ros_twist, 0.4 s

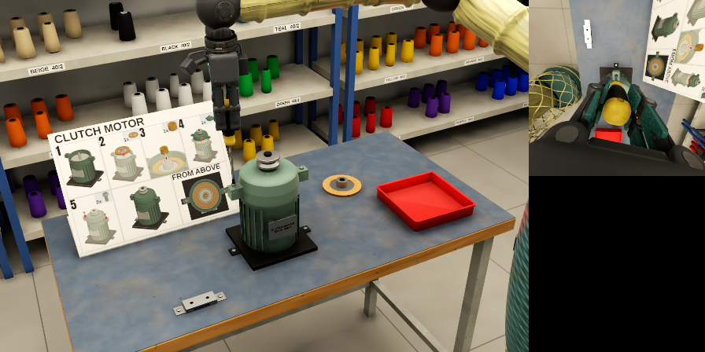R 802 73 356, 0 -1 -100, 78 -62 1, 31. Base. Camera -16 837 882, 59 -63 -52, -74 -67 -3

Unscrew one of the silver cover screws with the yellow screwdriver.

twist: {linear: {x: -0.009, y: 0.005, z: 0.000}, angular: {x: 0.00, y: 0.00, z: 2.00}}
gripper: {position: 0.000}
cmd_vel: {linear: {x: 0.000, y: 0.000}, angular: {z: 0.000}}
